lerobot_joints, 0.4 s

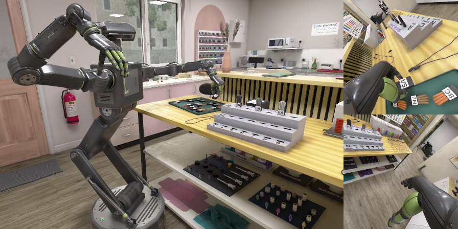R joints 55 109 -8 114 111 -92 20, 289 -423 351, 0 0 -100, 100 0 0, 96, tips 15 -12 123, 21 106 124, 4 106 125, -13 107 122, -28 104 102. L joints 86 72 -78 84 98 -66 -21, 520 424 124, -4 6 -100, -86 50 6, 15, tips 15 -26 124, 15 -68 125, 7 -44 66, -10 -42 59, -21 -40 53. Torso joints 392. Base. Camera 779 -1074 421, -36 89 -28, 93 37 -2
{"right_j1.pos": 54.6, "right_j2.pos": 109.1, "right_j3.pos": -8.2, "right_j4.pos": 113.9, "right_j5.pos": 110.8, "right_j6.pos": -91.7, "right_j7.pos": 19.9, "right_grip.pos": 100, "right_thumb_x.pos": 14.9, "right_thumb_y.pos": -12.0, "right_thumb_z.pos": 123.1, "right_index_x.pos": 21.1, "right_index_y.pos": 105.6, "right_index_z.pos": 124.2, "right_middle_x.pos": 3.9, "right_middle_y.pos": 106.3, "right_middle_z.pos": 125.3, "right_ring_x.pos": -12.6, "right_ring_y.pos": 106.7, "right_ring_z.pos": 121.6, "right_little_x.pos": -28.2, "right_little_y.pos": 104.4, "right_little_z.pos": 102.2, "left_j1.pos": 86.0, "left_j2.pos": 72.2, "left_j3.pos": -78.0, "left_j4.pos": 83.9, "left_j5.pos": 97.6, "left_j6.pos": -65.7, "left_j7.pos": -20.8, "left_grip.pos": 16, "left_thumb_x.pos": 15.0, "left_thumb_y.pos": -25.7, "left_thumb_z.pos": 124.2, "left_index_x.pos": 15.0, "left_index_y.pos": -67.8, "left_index_z.pos": 125.5, "left_middle_x.pos": 6.7, "left_middle_y.pos": -44.5, "left_middle_z.pos": 66.1, "left_ring_x.pos": -9.8, "left_ring_y.pos": -41.6, "left_ring_z.pos": 58.9, "left_little_x.pos": -21.4, "left_little_y.pos": -40.5, "left_little_z.pos": 53.2, "t1.pos": 391.8, "forward.pos": 0.0, "left.pos": 0.0, "turn_left.pos": 0.0}

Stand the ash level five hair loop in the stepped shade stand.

{"right_j1.pos": 54.2, "right_j2.pos": 109.2, "right_j3.pos": -7.7, "right_j4.pos": 113.7, "right_j5.pos": 110.9, "right_j6.pos": -91.9, "right_j7.pos": 19.8, "right_grip.pos": 100, "right_thumb_x.pos": 14.9, "right_thumb_y.pos": -12.0, "right_thumb_z.pos": 123.1, "right_index_x.pos": 21.1, "right_index_y.pos": 105.6, "right_index_z.pos": 124.3, "right_middle_x.pos": 3.9, "right_middle_y.pos": 106.3, "right_middle_z.pos": 125.3, "right_ring_x.pos": -12.6, "right_ring_y.pos": 106.7, "right_ring_z.pos": 121.6, "right_little_x.pos": -28.2, "right_little_y.pos": 104.3, "right_little_z.pos": 102.2, "left_j1.pos": 91.8, "left_j2.pos": 58.8, "left_j3.pos": -81.6, "left_j4.pos": 86.2, "left_j5.pos": 77.4, "left_j6.pos": -65.2, "left_j7.pos": -5.2, "left_grip.pos": 0, "left_thumb_x.pos": 15.2, "left_thumb_y.pos": -31.1, "left_thumb_z.pos": 123.1, "left_index_x.pos": 15.7, "left_index_y.pos": -62.2, "left_index_z.pos": 124.3, "left_middle_x.pos": 6.7, "left_middle_y.pos": -44.5, "left_middle_z.pos": 66.3, "left_ring_x.pos": -9.8, "left_ring_y.pos": -41.8, "left_ring_z.pos": 58.9, "left_little_x.pos": -20.8, "left_little_y.pos": -39.7, "left_little_z.pos": 53.4, "t1.pos": 390.7, "forward.pos": 0.0, "left.pos": 0.0, "turn_left.pos": 0.0}
